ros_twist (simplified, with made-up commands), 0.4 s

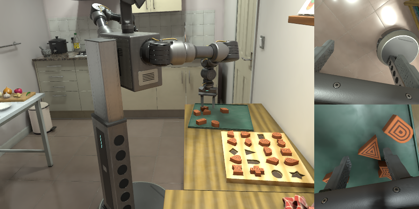R 506 -140 846, 0 0 -100, -52 86 0, 59. L 371 518 1096, 0 0 -100, 0 -100 0, 110. Base. Camera -652 -1256 1433, 53 78 -34, 81 -58 -5

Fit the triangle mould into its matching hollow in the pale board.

right_twist: {linear: {x: 0.002, y: 0.007, z: -0.012}, angular: {x: 0.00, y: 0.00, z: 0.02}}
right_gripper: {position: 0.059}
left_twist: {linear: {x: 0.000, y: 0.000, z: 0.000}, angular: {x: 0.00, y: 0.00, z: 0.00}}
left_gripper: {position: 0.110}
cmd_vel: {linear: {x: 0.000, y: 0.000}, angular: {z: 0.000}}
